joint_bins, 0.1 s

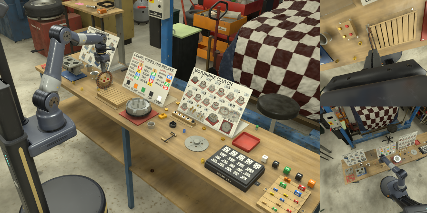R joints -15 35 71 0 74 15, 544 130 192, 0 0 -100, 0 -100 0, 2. Torso joints 528. Base. Camera -509 -1438 1099, 60 59 -55, 70 -72 0

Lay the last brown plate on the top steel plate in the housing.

128 124 120 128 139 128 0 128 128 128 128
